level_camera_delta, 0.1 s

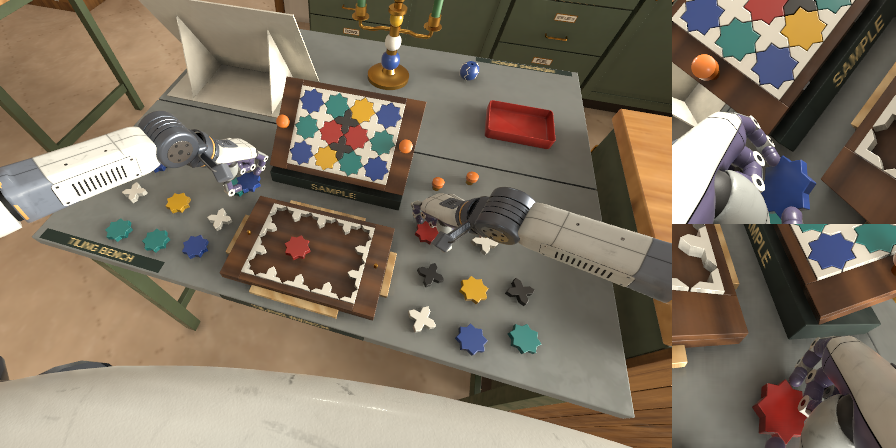R 203 628 378, 0 100 0, -48 0 87, 31, tips 16 15 107, 16 79 108, 6 43 74, -10 41 65, -22 39 59. L -196 575 479, 0 100 0, -63 0 -78, 26, tips 17 -19 107, 16 -74 108, 6 -45 63, -10 -42 56, -22 -42 51. Head 8 57. Camera 631, 0 84 54, 100 0 0

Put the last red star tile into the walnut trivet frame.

R500500500500500500501t500501500i500500500m500501499r500500500l500500499 L538500467500502500485t501483494i503518493m500500500r500500500l500500500
